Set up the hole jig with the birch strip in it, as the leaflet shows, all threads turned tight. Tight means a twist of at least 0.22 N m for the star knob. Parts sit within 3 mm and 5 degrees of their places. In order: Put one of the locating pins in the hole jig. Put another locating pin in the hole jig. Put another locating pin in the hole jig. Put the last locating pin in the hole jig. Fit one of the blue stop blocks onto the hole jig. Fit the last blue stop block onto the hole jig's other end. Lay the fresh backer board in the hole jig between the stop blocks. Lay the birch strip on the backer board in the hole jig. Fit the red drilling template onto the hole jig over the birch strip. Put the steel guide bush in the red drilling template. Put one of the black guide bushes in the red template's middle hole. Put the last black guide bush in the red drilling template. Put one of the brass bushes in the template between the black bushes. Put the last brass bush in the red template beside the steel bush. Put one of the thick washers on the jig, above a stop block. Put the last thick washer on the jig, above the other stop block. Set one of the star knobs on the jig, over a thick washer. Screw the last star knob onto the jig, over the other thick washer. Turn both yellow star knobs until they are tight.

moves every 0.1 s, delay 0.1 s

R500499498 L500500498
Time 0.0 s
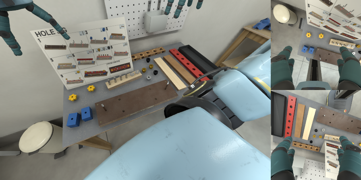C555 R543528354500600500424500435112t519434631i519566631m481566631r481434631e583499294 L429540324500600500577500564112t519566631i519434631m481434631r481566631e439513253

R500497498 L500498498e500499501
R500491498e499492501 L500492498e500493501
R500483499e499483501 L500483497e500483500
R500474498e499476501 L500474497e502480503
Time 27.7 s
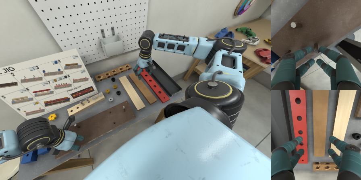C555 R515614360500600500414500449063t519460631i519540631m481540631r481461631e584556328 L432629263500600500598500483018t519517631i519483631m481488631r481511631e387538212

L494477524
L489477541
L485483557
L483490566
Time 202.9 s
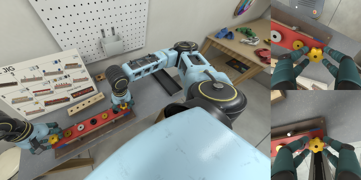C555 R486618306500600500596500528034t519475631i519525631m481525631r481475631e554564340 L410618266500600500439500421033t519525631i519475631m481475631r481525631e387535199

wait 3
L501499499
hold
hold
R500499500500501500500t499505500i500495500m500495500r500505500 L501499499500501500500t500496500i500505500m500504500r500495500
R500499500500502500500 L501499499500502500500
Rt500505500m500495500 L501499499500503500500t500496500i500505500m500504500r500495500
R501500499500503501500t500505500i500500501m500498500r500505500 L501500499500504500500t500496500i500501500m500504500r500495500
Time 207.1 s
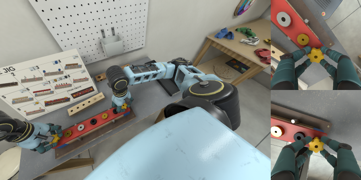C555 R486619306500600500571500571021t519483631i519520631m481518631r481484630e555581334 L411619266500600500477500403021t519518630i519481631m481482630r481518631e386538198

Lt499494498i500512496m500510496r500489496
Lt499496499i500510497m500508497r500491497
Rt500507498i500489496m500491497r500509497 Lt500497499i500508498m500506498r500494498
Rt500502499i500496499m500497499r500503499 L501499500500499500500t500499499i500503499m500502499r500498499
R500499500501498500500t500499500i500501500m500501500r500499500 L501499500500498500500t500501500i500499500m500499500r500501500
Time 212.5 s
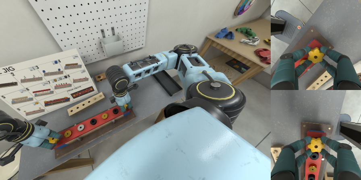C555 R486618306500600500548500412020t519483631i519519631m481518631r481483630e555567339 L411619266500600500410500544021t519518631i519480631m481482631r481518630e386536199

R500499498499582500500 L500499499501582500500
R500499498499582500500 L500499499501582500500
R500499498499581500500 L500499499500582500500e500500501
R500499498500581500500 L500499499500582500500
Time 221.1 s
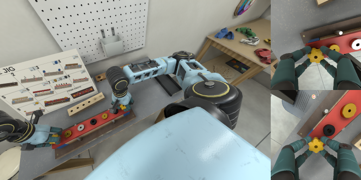C555 R486619306500600500410500544021t519482630i519519630m481518630r481483631e555574337 L411620266500600500599500512021t519518631i519481631m481482631r481518630e386538199

R499499498500581501500 L500499500500582500500
R499499498500582500500 L500499500500582500500
R499499499500582500500 L500499500500582500500e500501501
R499499499500582500500 L500499499500583500500
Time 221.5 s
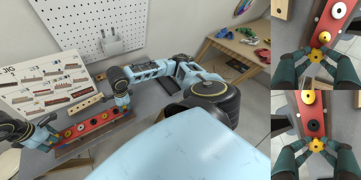C555 R486619306500600500476500597021t519483630i519519630m481518630r481483631e555576336 L411620266500600500572500431021t519518631i519481631m481482631r481518630e386538199

R499499499500581501500 L500499499500583500500
R499499499500577501500e499509496 L500499499500579500500e500500501
R499499499500557501500 L500499499500558500500
R499499499500533500500
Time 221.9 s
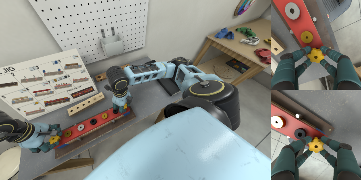C555 R486619306500600500558500582021t519483630i519519631m481518630r481483630e555580334 L411620266500600500493500400021t519518631i519481631m481482631r481518630e386538198

hold
Lt499493498i500513496m500512496r500490497
Lt499494499i500510497m500510497r500493498
Lt499494498
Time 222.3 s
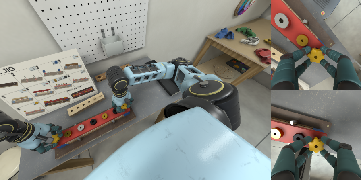C555 R486619306500600500573500569021t519483630i519519631m481518630r481483630e555581334 L411620266500600500474500403021t519518631i519481631m481482631r481519630e386538198

Rt499507498i500491497m500491497r500510497 Lt499495498i500508497m500507497r500494498
Rt500502499i500497499m500497499r500503499 Lt500498499i500503499m500503499r500498499
R500499499500498500500t500499500i500501500m500501500r500499500 L500499499500498500500t500501500i500499500m500499500r500501500
R500499500500496500500t500497500i500503500m500503500r500497500 L500499499500497500500t500503500i500497500m500497500r500503500
R500499500500491500500t500495500i500504500m500504500r500495500 L501499500500491500500t500505500i500495500m500495500r500505500
R500499500500471500500 L501500500500473500500i500496500
R500500499501448500500 L501500499500452500500r500502500
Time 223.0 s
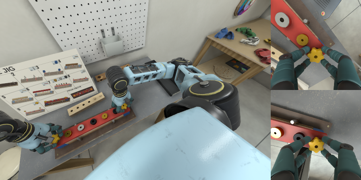C555 R485619306500600500570500571027t519479630i519523631m481521631r481480631e555581334 L411619266500600500477500403028t519522631i519477631m481479631r481522631e386538198

R501500499501430501500i500499500m500502500 L501500499500435500500t500502500m500498500r500501500e500499501
R501500499500422501500i500499500 L501500499500427500500t499501500
R501499500500419500500 L501500499500424500500
R501499500500418500500t500499500r500498500 L501499499500423500500r500501500e500498500
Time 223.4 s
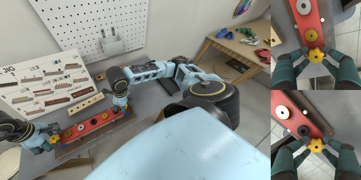C555 R486619306500600500515500599031t519477630i519524631m481524631r481478631e555578335 L411620266500600500535500406034t519525631i519475631m481476631r481524631e386538199

R500499500500418500500i500501500 L500499499500423500500
R501500499500418500500r500498500e498488504 L500499499500423500500
R500500499500418500500t499499500 L501499499501423500500
R501500499501418500500 L501499499501423500500e501497501
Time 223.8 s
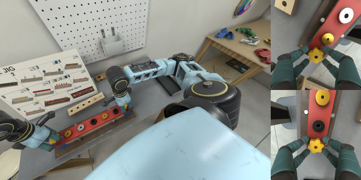C555 R485619306500600500433500574032t519476631i519524631m481525631r481476631e555575336 L411620266500600500593500463034t518525631i519475631m481475631r481525631e386538199

R501499499500417500500 L501500499500423500500
R501499499500417500500 L501500500500423500500
R501499500500417500500 L501500500500423500500
R500500500500418500500 L501499500500423500500e500499501
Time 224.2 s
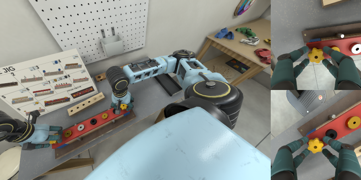C555 R486619306500600500400500494033t518475631i519525631m481525631r481475631e555572337 L411620266500600500590500544034t518525631i519475631m481475631r481525631e386537199

R500500500501418500500 L501499499500423500500
R501500499501418500500 L501499499500423500500
R501499499501418500500 L501500499500423500500e501497503
R501499499501418500500 L500500499500423500500
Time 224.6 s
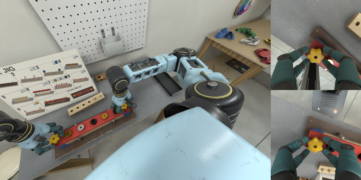C555 R485619306500600500441500419033t518475631i519525631m481525631r481475631e555570338 L411620266500600500528500596034t518525631i519475631m481475631r481525631e386537199

R501499499500418500500e499490503 L500500499500423500500
R501500499500417500500 L500499499500423500500
R501500500501417500500 L501499499500422500500
R500500500501417500500 L501499500500422500500e501497504
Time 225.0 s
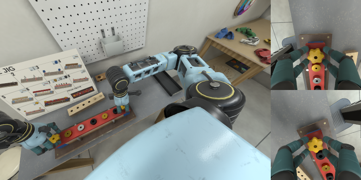C555 R486619306500600500526500403033t518475631i519525631m481525631r481475631e555567339 L411620266500600500448500585034t518525631i519475631m481475631r481525631e386537199

R500499500501418500500 L501499500500423500500
R501499499500422500500 L501499500500427500500
R501499499500443500500 L501500499500446500500
R501499499500466500500
